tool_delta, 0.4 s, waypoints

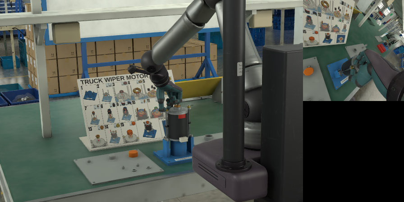R 41 484 1780, 1 100 2, 51 -2 86, 7, tips 17 31 106, 18 63 108, 7 43 74, -10 40 66, -21 39 59. Base. Camera 662, -1 24 97, 100 3 0

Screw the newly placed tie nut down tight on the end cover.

R500502500500501415501t500500500i500500500m500500500r500500500l500500500 B500500500
